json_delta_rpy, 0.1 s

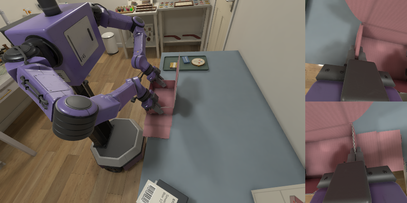R 467 -118 33, 54 0 -84, 0 -100 0, 6. L 470 94 40, 65 -1 -76, -1 -100 0, 13. Base. Camera 545 -588 623, -16 66 -73, 99 13 -10

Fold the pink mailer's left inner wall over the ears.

{"right": {"position": {"x": -0.8, "y": -0.6, "z": 3.0}, "grip": 0.32}, "left": {"position": {"x": 0.6, "y": -0.8, "z": -2.0}, "grip": 0.08}}
